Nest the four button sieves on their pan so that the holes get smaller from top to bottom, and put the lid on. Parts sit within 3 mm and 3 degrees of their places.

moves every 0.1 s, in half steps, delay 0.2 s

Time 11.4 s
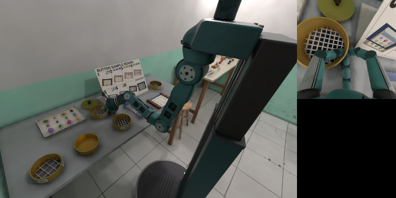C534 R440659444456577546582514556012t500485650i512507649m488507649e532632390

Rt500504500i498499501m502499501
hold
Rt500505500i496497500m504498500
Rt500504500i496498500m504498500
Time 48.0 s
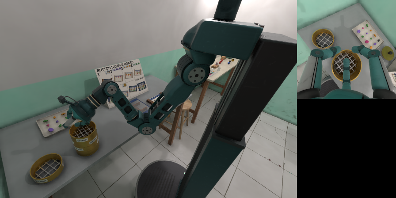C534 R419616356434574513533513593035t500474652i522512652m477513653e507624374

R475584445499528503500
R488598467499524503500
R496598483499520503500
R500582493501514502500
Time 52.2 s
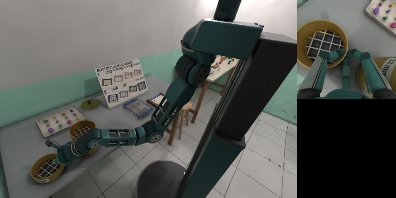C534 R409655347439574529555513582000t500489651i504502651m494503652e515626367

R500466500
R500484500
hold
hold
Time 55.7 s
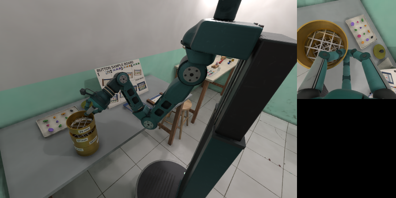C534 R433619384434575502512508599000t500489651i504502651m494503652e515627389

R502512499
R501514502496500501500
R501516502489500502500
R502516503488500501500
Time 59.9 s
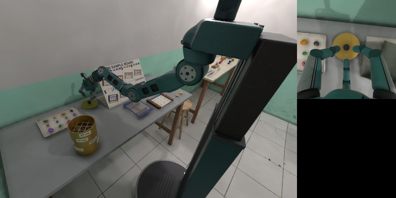C534 R403641458469592524589520540040t500472653i524514653m475514652e492602415

R492556506t500501500i499499500m501500500
R492558506t500503499i496497498m504498499
R492554506t500498501i502501501m499501501
R494544506i502501501
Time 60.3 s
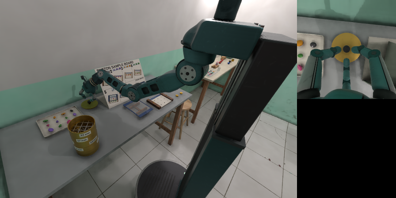C534 R402650459469592524590520540033t500475652i521512652m478513651e491601416

R496526505
hold
Rm499501501
hold
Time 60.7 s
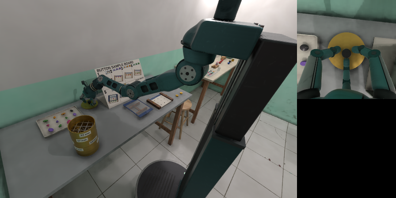C534 R401657460469592524589520540035t500474652i522513652m478513652e489599417

Rt500503500i498499500m500500501
Rt500508500i496498500m505497501
Rt500510500m508495501
Rt500505500i496498500m504498500
Rt500500499i496498500
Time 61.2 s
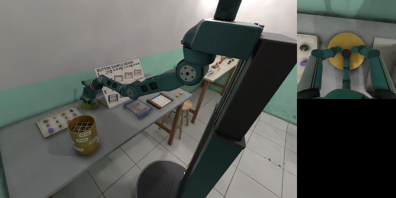C534 R401657460469592524589520540028t500479652i520512652m480511653e489599417

Rt500499499i496498500
Rt500506498i494497498m508496497
Rt500518493i482490490m520488489
Rt500523489i475486483m527484482
Rt500521489i477487484m525485483
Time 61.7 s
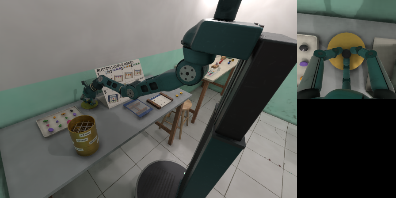C534 R401657460469592524589520540020t500482652i516509652m484509652e490599417

Rt500518491i479488487m523486486
Rt500517491i481489488m521487487
R500494500t500517492i482489489m520488488
R500476500t500516492
R502454499i483490489m520488488
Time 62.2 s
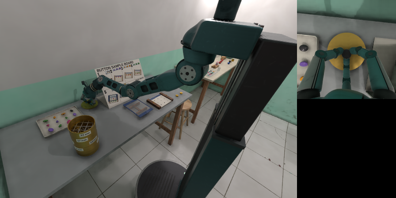C534 R401657460469592524589520540020t500482652i516509652m484509652e490599417

R500442500i483490490m519488489
R502448499i482489489m520488488
R500466500t500519491i479488487m523486486
Rt500521489i477486485m525485484
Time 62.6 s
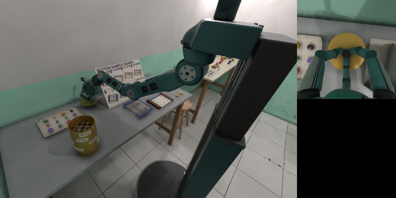C534 R401647460469592524589520540020t500482652i516509652m484509652e490600417

R500498500i476486483m526484482
Ri476486484m525484483
R502496496m525485483
R508484480500498500500
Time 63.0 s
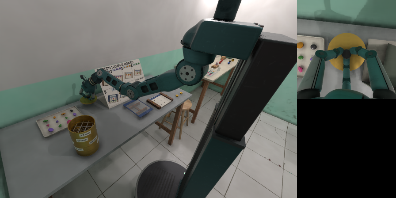C534 R401646460469592524589520540019t500482652i515509651m484509652e490600417

R515468458
R524452436500496500500
R531442421500496500500
R533436413500494500500i477486484m525484483
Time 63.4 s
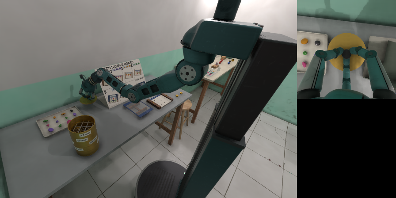C534 R404641452468592523589520542019t500482652i515509652m484509652e493605412

R533434410500494500500m525484483
R535434409498494501500i477486484m525484483
R535434409498496501500i477486484m525484483
R534436407500494500500i477486484m525484483
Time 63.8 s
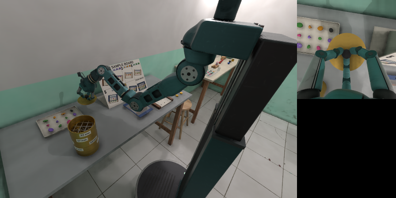C534 R410627434466592522587521545019t500482652i515509651m484509652e496612404

R533436406499494498500t500521488i477486484m525484483
R533440403499494498500i477486484m525484483
R533442403i477486484m525484483
R534452400500494500500t500522488i476485483m525483482
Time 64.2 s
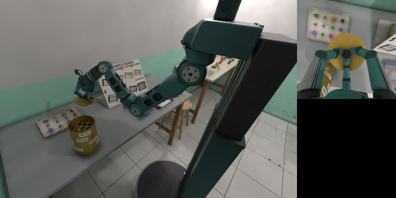C534 R417615415465591521585521549019t500482652i516509651m484509652e495614397

R533458396500494500500i475485483m526483482
R534474393498494501500i475485483m526483482
R533484388498494501500i475485483m526483482
R533498391i475485483m526483482
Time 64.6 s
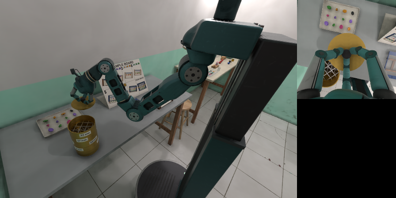C534 R424607393464591519583522552019t500482652i515509651m484509652e494614387

R532502397500496500500i476485483m526483482
R526506417500496500500i476485483m525483482
R519504439500496500500i476485483m525483482
R511504466i476485483m525483482
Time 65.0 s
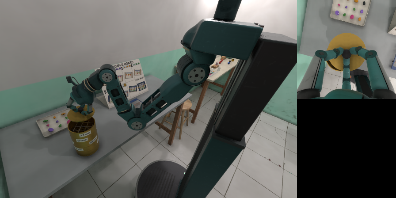C534 R430607373463591518581523554019t500482652i515509651m484509652e497617375

Ri476485483m525483482
Ri475485483m525483482
Ri475485483m525483482
R500500500i475485483m525483482
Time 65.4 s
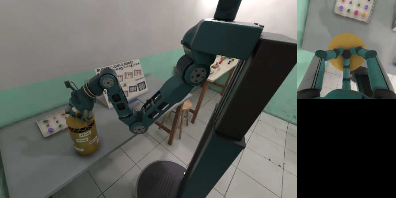C534 R431608368463591518581522555019t500482652i515509651m484509652e498617372

R500512500498500501500i475485483m525483482
R500524500499500503500i476485483m525483482
R499526503499500503500i476485483m525482482
R500518500i476485483m525482482
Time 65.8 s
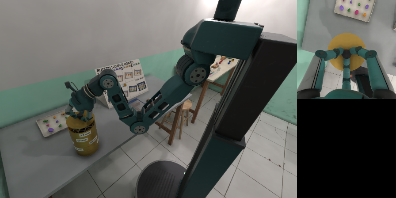C534 R431610368462591517580523555019t500482652i515509651m484509652e500619373

R500512500i475485483m525482482
R500512500i475485483m525482482
R501514502i476485483m525482482
R503514501i476485483m525482482
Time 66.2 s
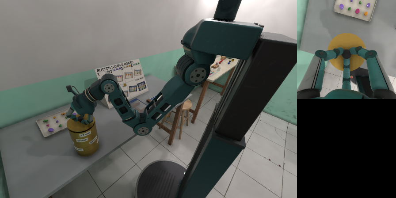C534 R431614368461591517580524555019t500482652i515509651m484509652e503621373

R502510499i476485483m525482483
Ri476485483m525482483
R500500500i476485483m525482483
Ri476485483m525482483
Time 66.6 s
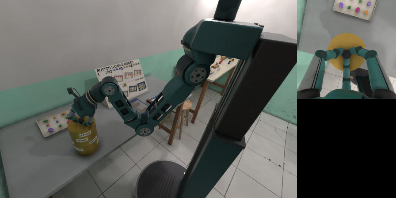C534 R431616368461591517580524555019t500482652i515509651m485509652e505622373

R500502500t500517491i481488488m519486488
Rt500506498i493496497m507495497
R500500500t500499500i501500500m499500500
Rt500499500
Rt500499500i501501500m499501500
Rt500498499i501501499m498501500
Rt500494499i505503499m494503500
Rt500488499i511506500m488507500
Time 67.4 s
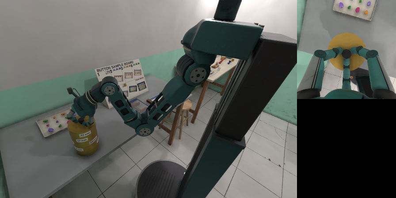C534 R431616368461591517580524555024t500479653i518510652m483510652e505622373

Rt500489501i510506501m484509501
Rm484509501
Rm485509502
Rt500499500m486508503
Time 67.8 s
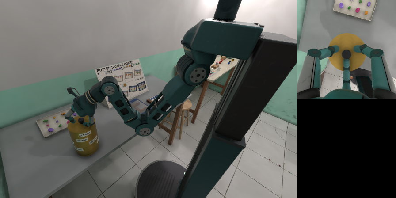C534 R431615369461590517580524555045t500468653i528516652m476514650e504622373

Rm486508503
R500504500m486508504
R502502499
R502500499m487508504
R502494499m487507504
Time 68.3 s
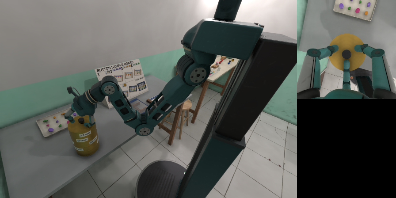C534 R431614369461590517580524555049t500467653i528516652m472516650e504622373

R503480498m488507504
R508462497501500502500
R505442497506500508500m497502501
R503432498511500512500m508495499
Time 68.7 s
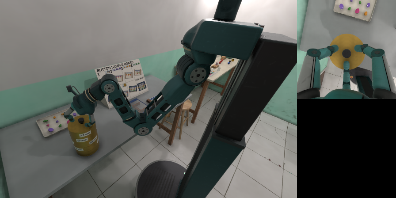C534 R432612368462591517580524555057t500467653i528516652m462522654e501620373

R500438500513500515500m511494498
R497456502513500515500
R496476501509500511500
Rm502499499
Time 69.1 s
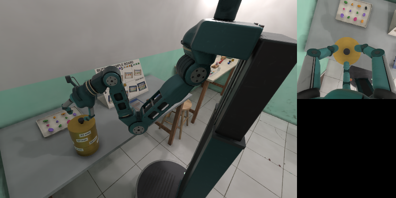C534 R432599368453585523578527557052t500467653i528516652m468519654e496616369

hold
hold
hold
hold
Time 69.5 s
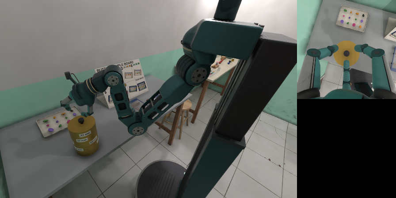C534 R431597368451583526577528557050t500467653i528516652m471517652e496616368

hold
hold
hold
hold
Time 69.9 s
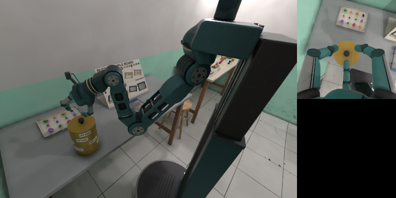C534 R431597368451583526577528557050t500467653i528516652m471517652e496616368

hold
hold
hold
hold
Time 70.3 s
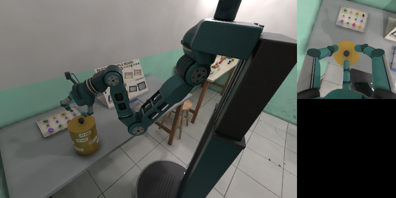C534 R431597368451583526577528557050t500467653i528516652m471517652e496616368

done
